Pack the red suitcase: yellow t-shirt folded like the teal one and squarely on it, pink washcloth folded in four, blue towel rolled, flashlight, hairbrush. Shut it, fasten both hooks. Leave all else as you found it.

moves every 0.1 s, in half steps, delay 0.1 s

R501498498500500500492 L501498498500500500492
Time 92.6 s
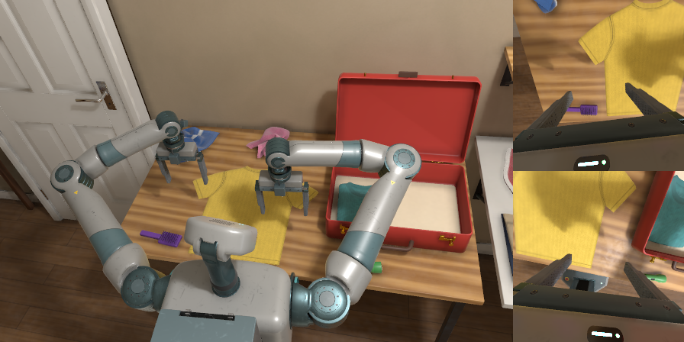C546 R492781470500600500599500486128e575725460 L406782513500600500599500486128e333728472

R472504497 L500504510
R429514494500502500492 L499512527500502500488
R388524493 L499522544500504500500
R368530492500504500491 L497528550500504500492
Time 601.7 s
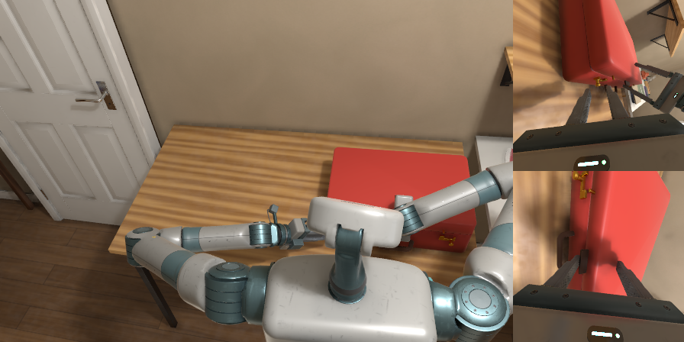C546 R583789465514577562516436575089e651705427 L530798459585545529549414490037e391754425

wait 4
L502498497
hold
hold
hold
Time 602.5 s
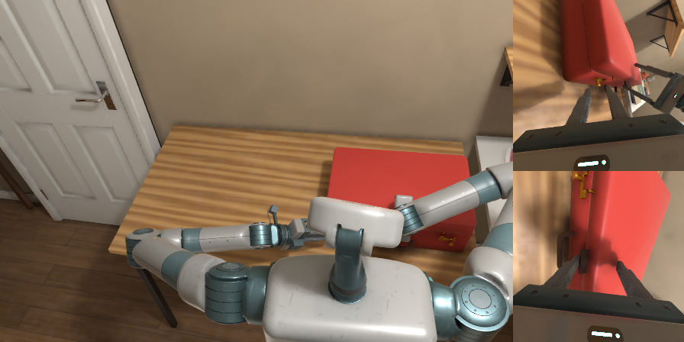C546 R583789465514577562516436575089e651705427 L531798459585544530549413490037e391754424

hold
R501504498
R501510498
R501518498
R500522497
R500520497
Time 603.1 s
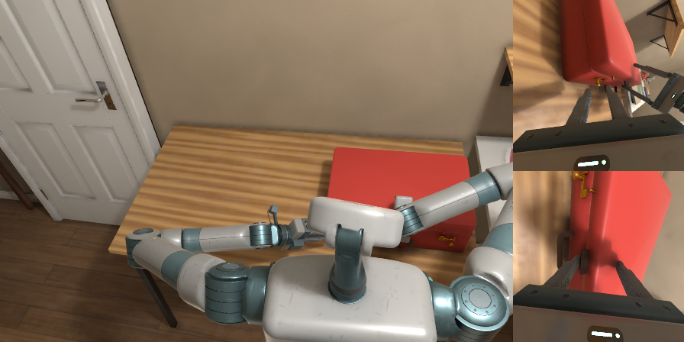C546 R583790465514577562517436575089e651706427 L531798459585544530549413490037e391755424

R500522497
R500522497 L501500498
hold
R501522496
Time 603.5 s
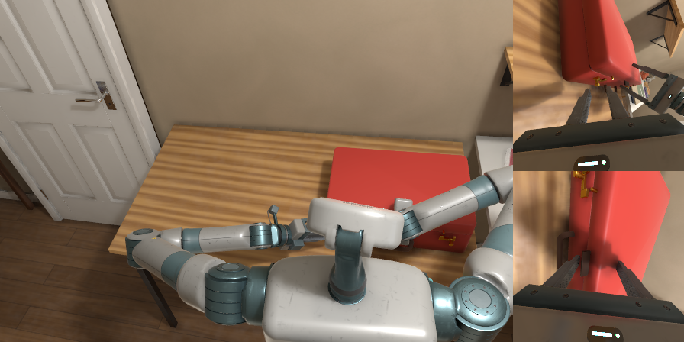C546 R583791465514575565517433573090e651709427 L531798458585544530549413489037e391754424

hold
hold
R501522496
hold
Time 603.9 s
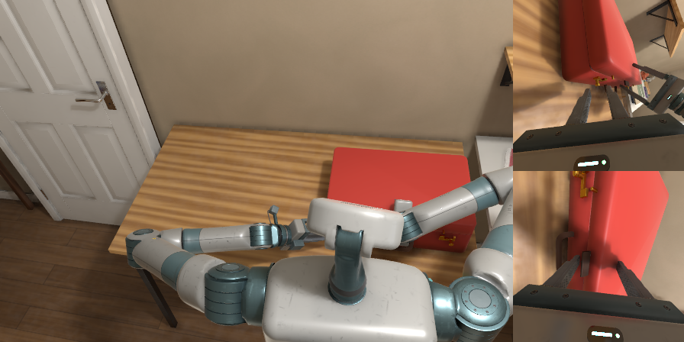C546 R583792465515573566516432572090e651710428 L531798458585544530549413490037e391755424

hold
R499524494 L515508504500500500496
L531518509
R499524494489498502500 L540526510
L542524511500500500496
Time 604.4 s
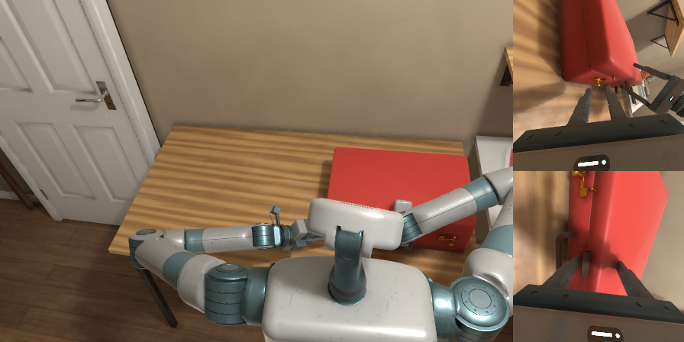C546 R583792465515573567517432571090e650710428 L533800459585544529549413490033e393756425

L534520508
L528516506500500500497
L522512504
L515508504
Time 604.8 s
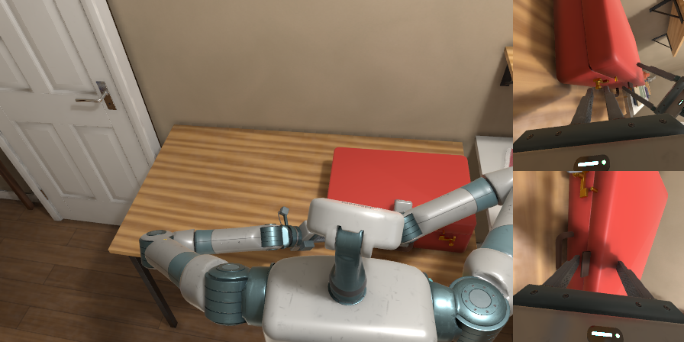C546 R583792465515573567516432571090e650710428 L539803460585544529549413490026e399761427

hold
hold
L500500500
L500500500500500500496
hold
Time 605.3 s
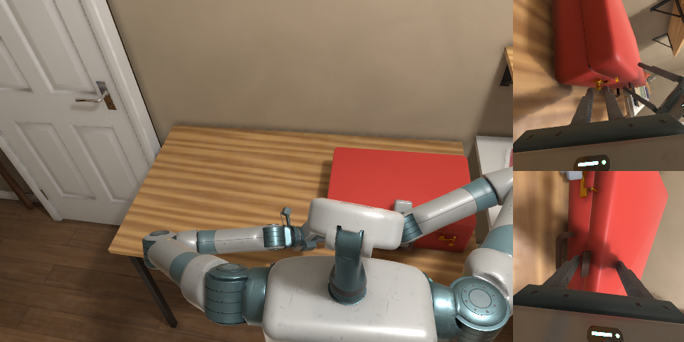C546 R583792465515573567516432571090e650710428 L540804461585544529549413490026e400762428

hold
L500498500500500500496
hold
L500498500500500500496
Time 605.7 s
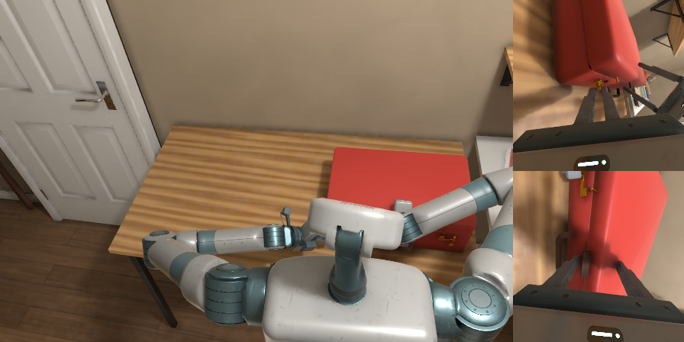C546 R583792465515573567516432571090e650710428 L540804461585544529549413490018e400762428

hold
L500502500500500500496
hold
hold
hold
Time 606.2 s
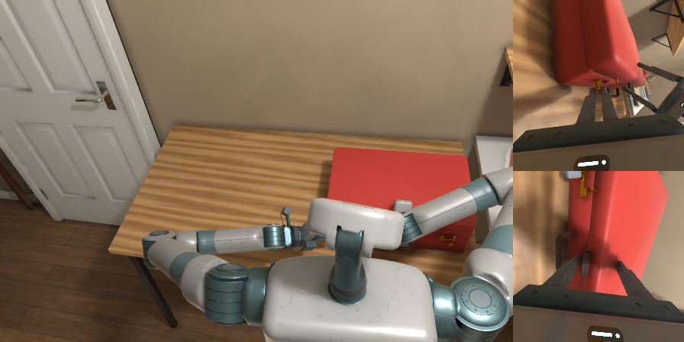C546 R583792465515573567516432571091e650710428 L540804461585544529548413489014e400762428

L500502500499500502497
L500502500499500502506
hold
hold
R499524494
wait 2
L500502500502498504500
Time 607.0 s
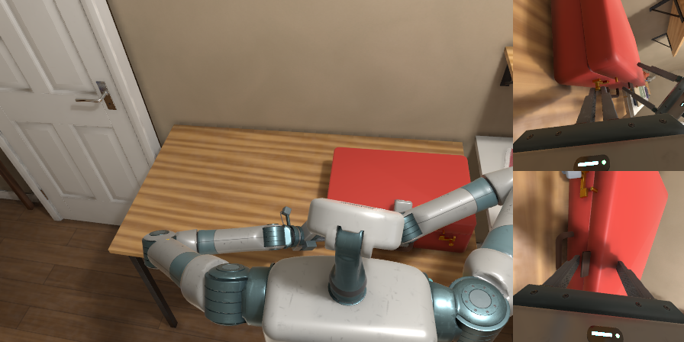C546 R583792465515573567516432571090e650710428 L540804461585544529548413489014e400762428

L497498500502498511500
L497496500502500517500
L497492500503500520500e512466537
L497490500505500519500
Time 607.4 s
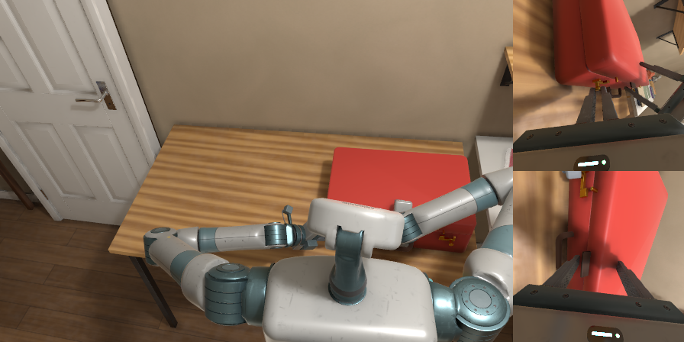C546 R583792465515573567516432571090e650710428 L540804461582549530554417489014e401761430

L497488500505500519500
L499488502505500519500
L499488502504500518500
L500488500505500516500
